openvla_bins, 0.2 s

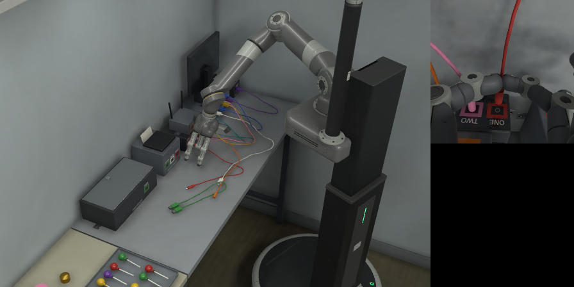R -55 15 2466, -17 75 64, -40 54 -74, 0, tips 0 -11 159, 30 95 176, 0 8 162, -30 95 176. Base. Camera 1523, 1 -80 -60

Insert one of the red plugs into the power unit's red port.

123 127 130 127 127 128 0 128 128 128 128 128 128 128 128 128 128 128 128 128 128 128
